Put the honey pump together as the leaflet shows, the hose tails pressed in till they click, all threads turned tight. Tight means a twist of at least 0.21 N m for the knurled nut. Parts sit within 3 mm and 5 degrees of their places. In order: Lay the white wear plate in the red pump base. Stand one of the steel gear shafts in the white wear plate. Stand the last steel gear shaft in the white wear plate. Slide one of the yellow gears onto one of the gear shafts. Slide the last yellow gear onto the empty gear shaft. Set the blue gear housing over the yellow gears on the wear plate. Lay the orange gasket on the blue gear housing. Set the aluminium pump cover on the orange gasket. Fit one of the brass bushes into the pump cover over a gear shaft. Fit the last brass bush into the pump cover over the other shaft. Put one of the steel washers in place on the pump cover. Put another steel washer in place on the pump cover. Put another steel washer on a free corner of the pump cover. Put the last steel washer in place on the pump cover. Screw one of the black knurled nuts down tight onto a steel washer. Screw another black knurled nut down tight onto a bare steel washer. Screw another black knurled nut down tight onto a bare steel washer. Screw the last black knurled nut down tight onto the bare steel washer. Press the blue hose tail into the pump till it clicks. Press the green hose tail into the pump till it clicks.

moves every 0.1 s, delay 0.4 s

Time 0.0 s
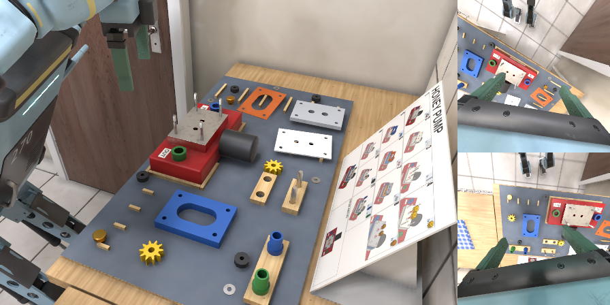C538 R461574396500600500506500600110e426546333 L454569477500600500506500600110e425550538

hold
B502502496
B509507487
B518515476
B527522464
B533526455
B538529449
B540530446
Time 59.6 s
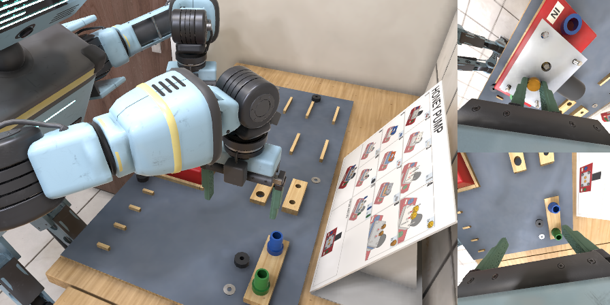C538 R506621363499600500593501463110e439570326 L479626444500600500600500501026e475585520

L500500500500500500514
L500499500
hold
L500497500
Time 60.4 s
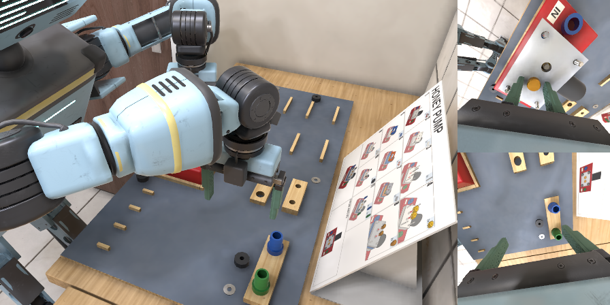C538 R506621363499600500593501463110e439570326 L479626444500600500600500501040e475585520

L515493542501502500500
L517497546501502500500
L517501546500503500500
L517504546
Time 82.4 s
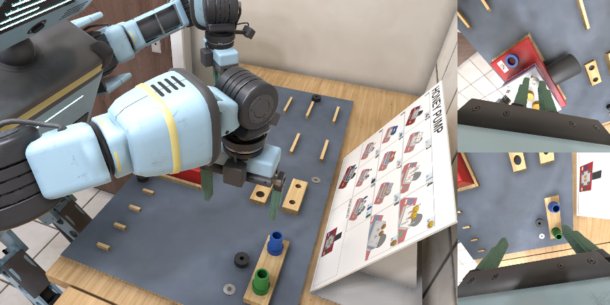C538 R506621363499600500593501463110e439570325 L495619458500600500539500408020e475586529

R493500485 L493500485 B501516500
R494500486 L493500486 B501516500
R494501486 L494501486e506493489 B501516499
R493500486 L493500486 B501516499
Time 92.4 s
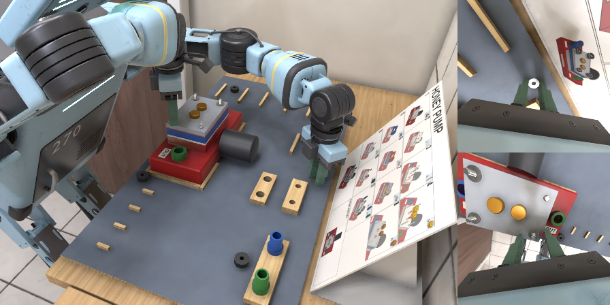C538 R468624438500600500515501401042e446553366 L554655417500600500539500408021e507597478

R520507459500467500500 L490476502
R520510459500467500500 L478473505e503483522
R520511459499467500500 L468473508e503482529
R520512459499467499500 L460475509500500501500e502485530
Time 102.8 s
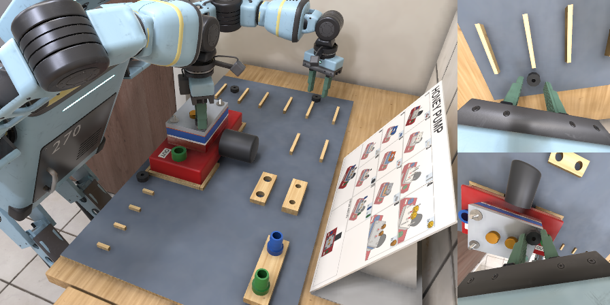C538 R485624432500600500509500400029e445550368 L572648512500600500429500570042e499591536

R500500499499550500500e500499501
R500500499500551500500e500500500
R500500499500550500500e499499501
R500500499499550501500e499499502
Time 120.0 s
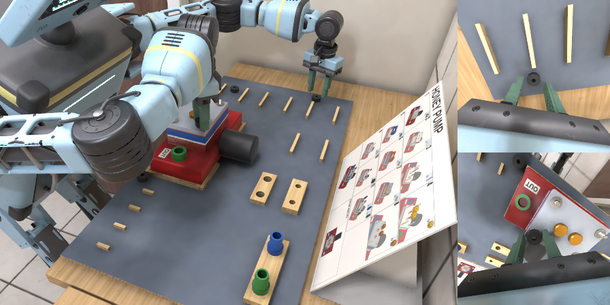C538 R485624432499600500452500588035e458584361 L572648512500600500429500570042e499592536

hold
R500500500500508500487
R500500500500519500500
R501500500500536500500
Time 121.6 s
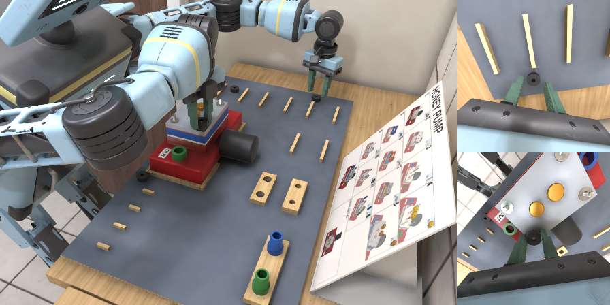C538 R485624432500600500583500555029e456578361 L572648512500600500429500570042e499591536

R500500499500558501500
R500500499500558501500
R500500499500557501500
R500500499500557501500
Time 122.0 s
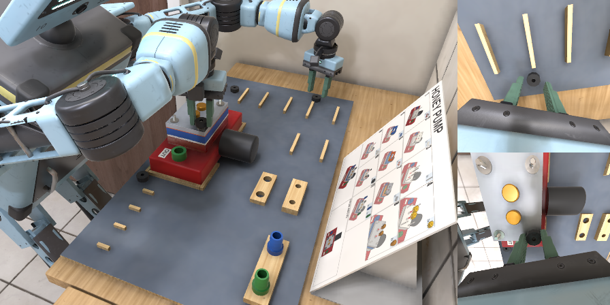C538 R485624432500600500596500473029e455573361 L572648512500600500429500570042e499591536

R500500499500557501500
R499500499500557501500e493483505
R499500500500557501500
R499500500500557500500
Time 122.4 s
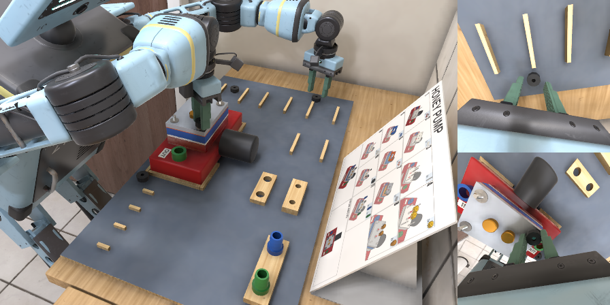C538 R485624432500600500541500409029e453567361 L572648512500600500429500570042e499591536

R499500500500557500500
R499500500500557500500
R499500500500557500500
R500500500500557500500
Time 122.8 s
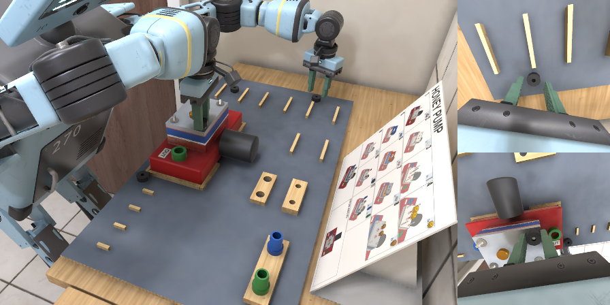C538 R485624432500600500458500409029e450561363 L572648512500600500429500570042e499591536

R500500500500553500500e490482511
R500500501500533500500
R500500501500512500500
hold
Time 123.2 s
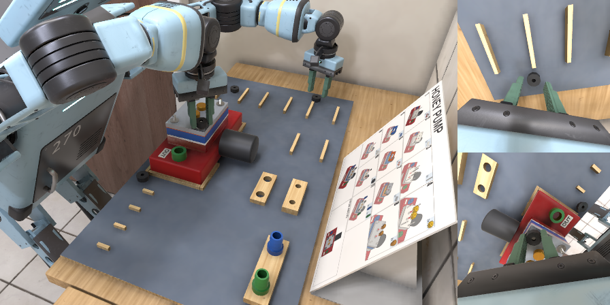C538 R485624431500600500404500473029e447554366 L572648512500600500429500570042e499591536

hold
R500500501500491500510
R500500501500480500506
R500500500500465500500
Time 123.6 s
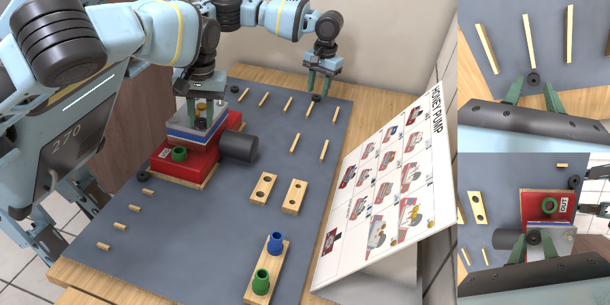C538 R485624431500600500401500514029e444549369 L572648512500600500429500570042e499591536

R500500500500453500500
R500500499500448500500
R501500499500447500500
R500500500500447500500
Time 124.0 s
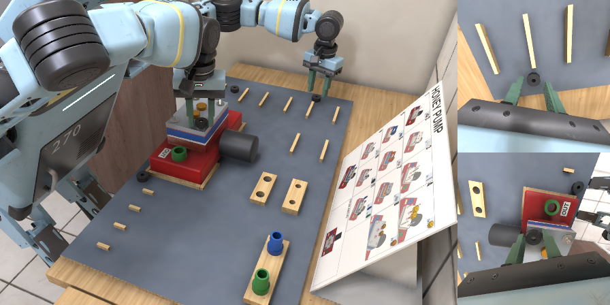C538 R485624432500600500400500493035e445550369 L572648512500600500429500570042e499591536

R500501501500447500500
R500501500500447500500
R500500500500447500500
R500500500500447500500e504511496
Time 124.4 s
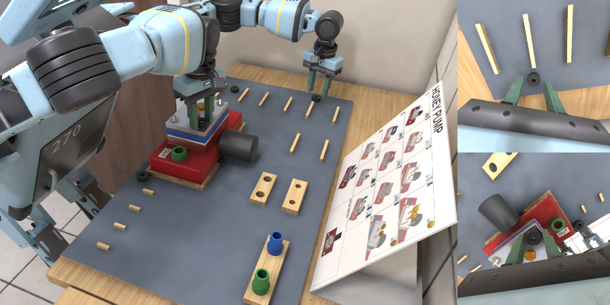C538 R485624431499600500434500425035e449557365 L572648512500600500429500570042e499591536

R500500500500447500500
R500500500500447500500
R500500500501447500500
R500500500501447500500
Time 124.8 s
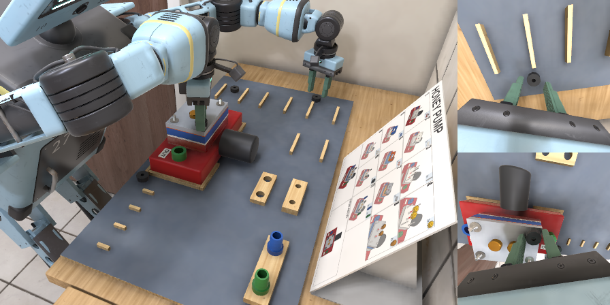C538 R485625432499600500509500400035e452564362 L572648512500600500429500570042e499591536

R500500499500447500500
R500500500500447500500
R500500500500447500500e503508501
R500500500500446500500
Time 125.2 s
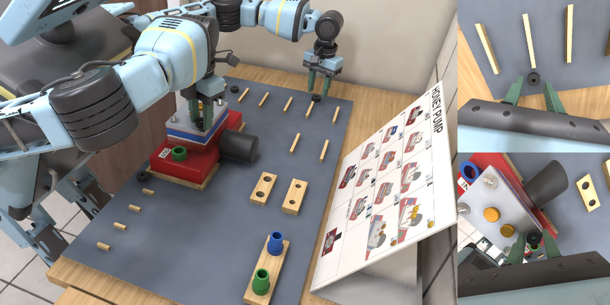C538 R485625432499600500578501437035e454570361 L572648512500600500429500570042e499591536

R500500500500446500500
R500500500500447500500
R500500500500447500500
R500500500500447500500
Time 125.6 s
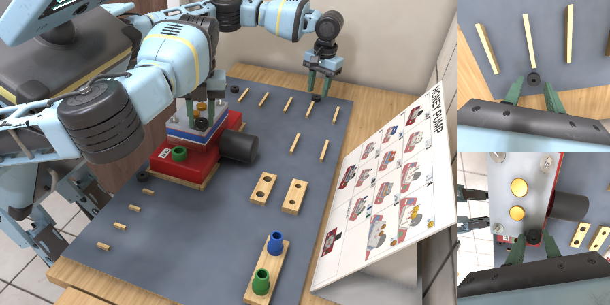C538 R485625431499600500599501513035e455575360 L572648512500600500429500570042e499591536

R500501500500451500500
R500500500500469500500
hold
hold
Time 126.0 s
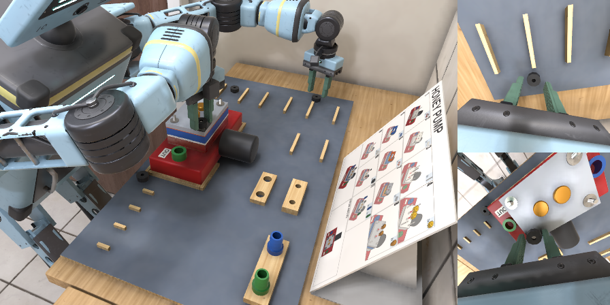C538 R485624431499600500560501580035e457579361 L572648512500600500429500570042e499591536

hold
R500500500500508500487e498495498
R500500500500519500500
R500500500500536500500
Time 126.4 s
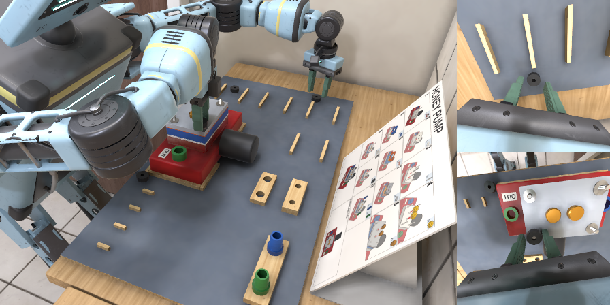C538 R485624432499600500526500597035e457581361 L572648512500600500429500570042e499591536

R500500499500550500500
R500500499500555500500
R500500499500556500494
R500500499500557500500
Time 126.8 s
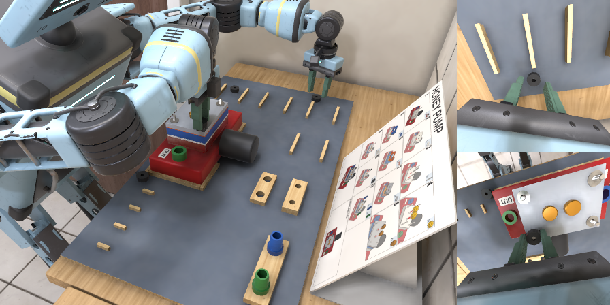C538 R485624432499600500545500589027e457580361 L572648512500600500429500570042e499592536

R500500499500557500500e496487500
R500500500500557500500
R500500500500557500500
R500500500500557500500
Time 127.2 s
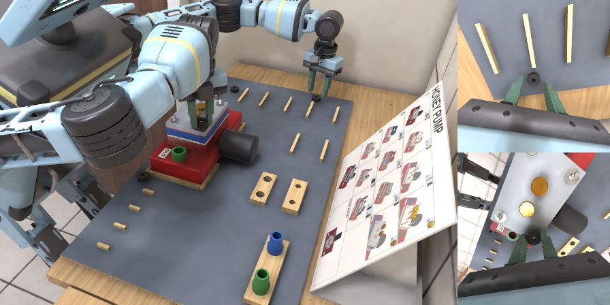C538 R485625432499600500596501528027e456577360 L572648512500600500429500570042e499592536

R500500500500557500500
R500500499500557500500e495484504
R500500499500557501500
R500500500500557501500
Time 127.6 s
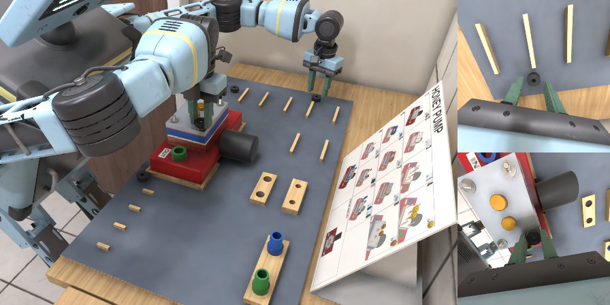C538 R485625432500600500583501445027e454572361 L572648512500600500429500570042e499592536

R500500500500558501500
R500500500500559500500
R500500500499559500500e492482507
R500500500500560500500
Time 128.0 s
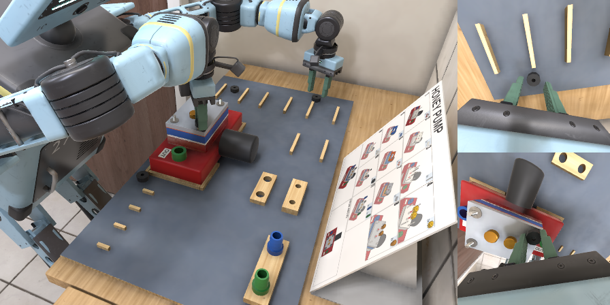C538 R485625432500600500514500401027e452566362 L572648512500600500429500570042e499591536

R500500500500556500500
R500500500500535500500 L500500500
R500500499500513500500
hold
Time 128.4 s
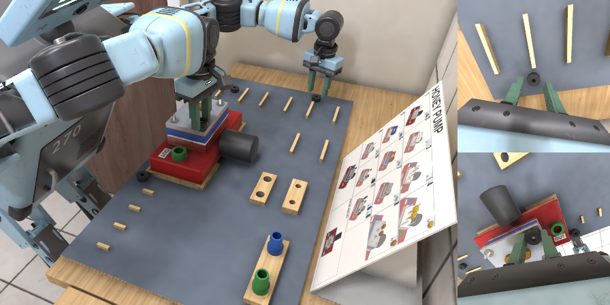C538 R485625432500600500435500424030e450559364 L572648512500600500429500570042e499591536

hold
R500500499500525501500 L500504499500501500500
R500500499500544501500 L500508499500503500500
R500500500499533500500 L499512500
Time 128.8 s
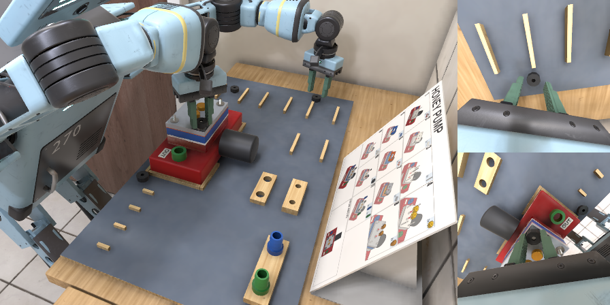C538 R485625432500600500410500457027e447555365 L572648512500600500429500570042e499591536

R500500500499514500500 L499514500
R500500500500504500491 L500510500
hold
hold
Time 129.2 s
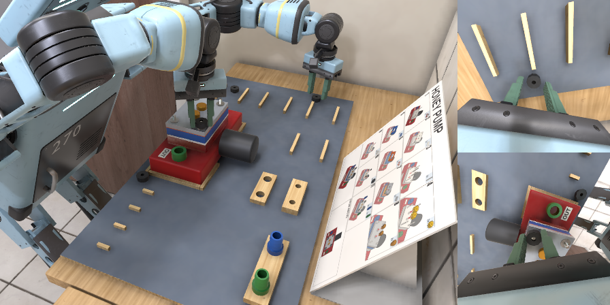C538 R485625431500600500400500492029e446553367 L572650512500600500431500572042e499592536

hold
hold
hold
R500500500500501500513 L500500500500500500480
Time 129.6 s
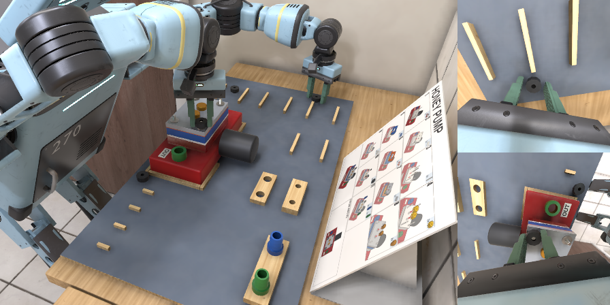C538 R485625431500600500400500497029e446552368 L571653512500600500431500572042e499594537

hold
hold
hold
hold
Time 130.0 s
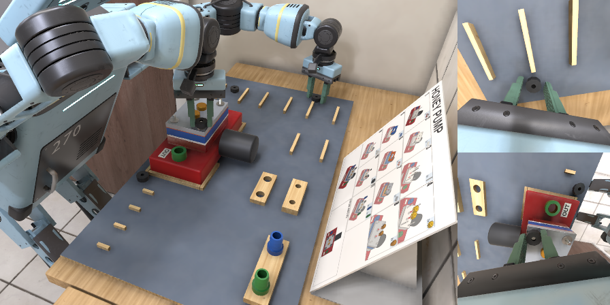C538 R485625431500600500400500497029e446552368 L571653512500600500431500572042e499594537

R500499500 L500500500500500500492
R500494500500498500500 L499494500
R499485500500494500500 L499484499
R493482497500486500500 L491477495e495487507
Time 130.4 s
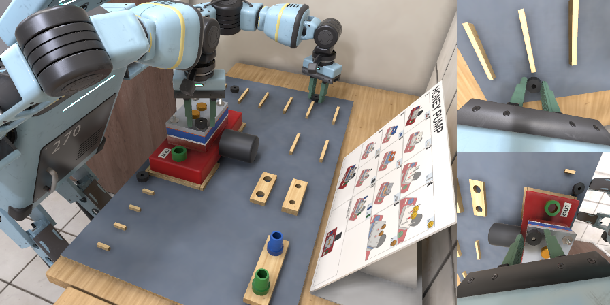C538 R485625431500600500400500498042e446552368 L571653512500600500431500572028e499594537

R484485492500474500500e493495485 L477476489500499500500
R476491489500465500500e493498479 L465477483500498500500
R473497488500462500500e495502476 L458479480
R473503488500462500500e497506476 L455481478499498501500
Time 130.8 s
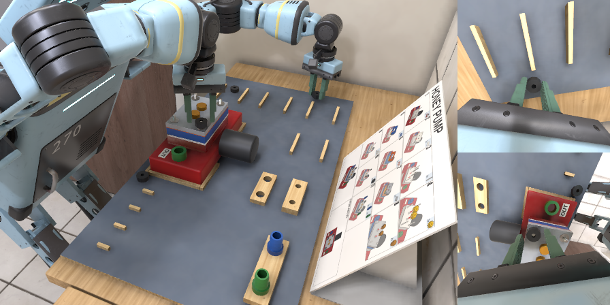C538 R484620431500600500400500491042e445551367 L571649511500600500431500572028e498593537

R474507488500463501500e498508478 L454481477499498501500
R474511488500463501500 L454483477500498501500
R475512489500462500500 L453483477500498501500
R476515489500462500500 L453484477500498501500
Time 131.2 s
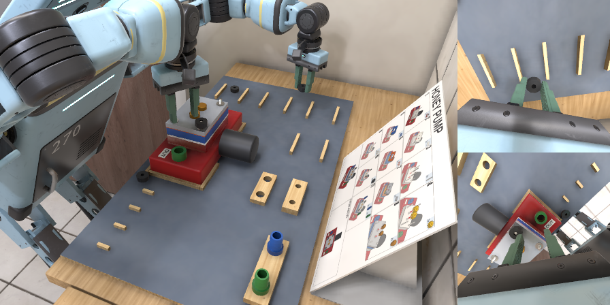C538 R474617427500600500418500443042e442550359 L555639504501600500429500571028e492588546

R478517490500463500500 L454484477500498501500
R480520491500463500500 L453485476500498501500
R481522492500463500500 L453486476500498501500
R484524493500463500500 L453486476500498501500e500490498
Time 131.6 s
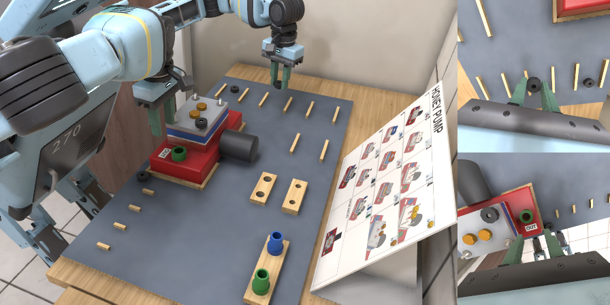C538 R463622422500600500462500407042e442555349 L535632494501600500427501569028e486586552

R487526493500463500500e506519493 L453486476499498501500e500487494
R489527495499463501500 L452487476
R492527497499463500500 L452488476500498501500
R495525498500467500500 L452489476
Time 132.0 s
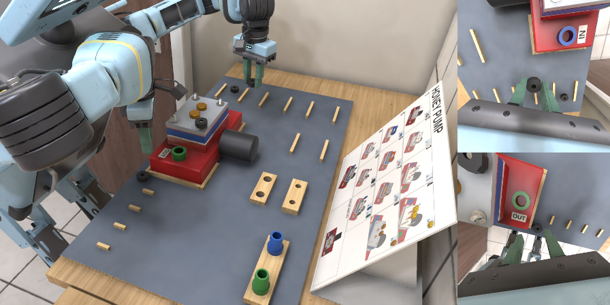C538 R454631418500600501518501402042e443563343 L514625484500600500425500566028e485585554

R498520499500475500500 L453491475500498501500
R499513500500485500500 L459496478
R499505500500494500500 L471504485e505486485
R500501500 L484506492499499501500
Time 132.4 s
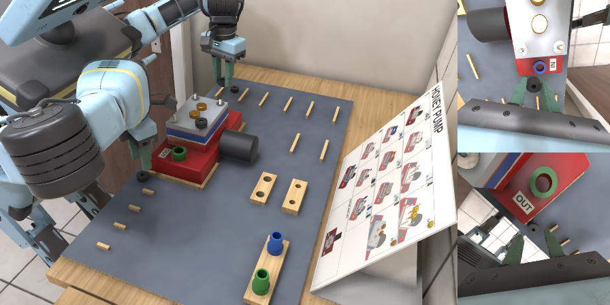C538 R450643416500600500568500426042e446572340 L494620474500600500423500564028e486579550

L494503497
L499501499
hold
hold
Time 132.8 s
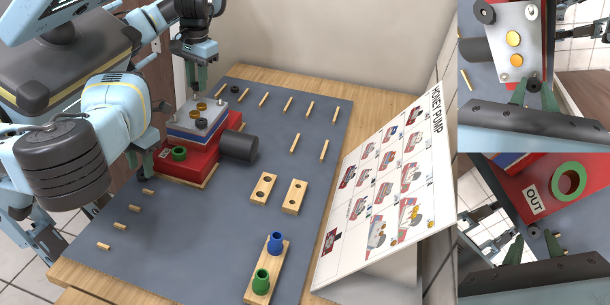C538 R449648416499600500581500441042e448577340 L479619466500600501422500563028e490571542

hold
L500501499
L501503499
L501505500501500500500
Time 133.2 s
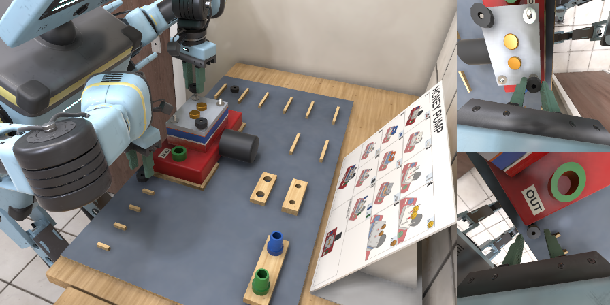C538 R449648416499600500580500441042e448577340 L478620466500600500422500562028e490571542

L500507500
L500508500
L500507500
L500504500
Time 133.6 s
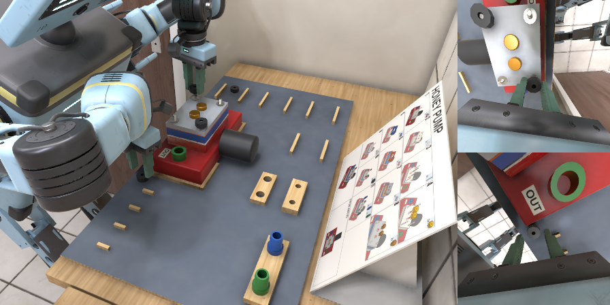C538 R449648416499600500580500440042e448577340 L478621466500600500422500562028e490571542

hold
hold
L500501499500508500500
L500501500500519500500
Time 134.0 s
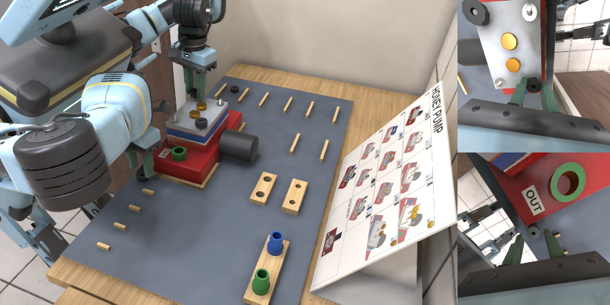C538 R449648416499600500580500440042e448577340 L478623466499600501422499562028e491572541

L500501500499535500500
L500501500500548500500
L500501499500554500500e504506498
L499501499499556500500
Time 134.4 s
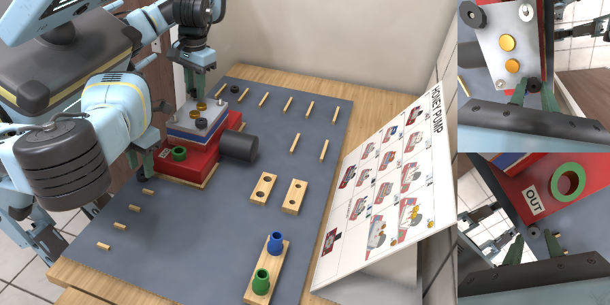C538 R449648416499600500580500440042e448577340 L478623466499600501428499569028e491573541

L499501500500557500500
L499501500500556501500e503508500
L500501500500556501500
L500501500500556500500
